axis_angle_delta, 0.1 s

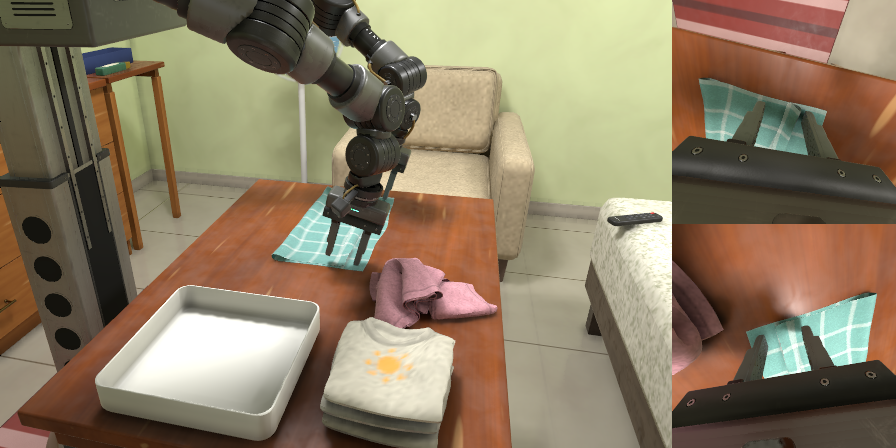R 501 -80 24, -24 2 -97, -96 11 24, 46. L 533 249 23, -25 3 -97, 96 -11 -25, 50. Camera 615 -944 510, -13 89 -44, 99 15 0

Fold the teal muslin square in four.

right position: 0.4 -0.1 1.4; rotation: -0.06 -0.26 -0.96 0.2; gripper: 5.0
left position: 0.4 0.0 1.4; rotation: -0.20 -0.98 -0.05 0.2
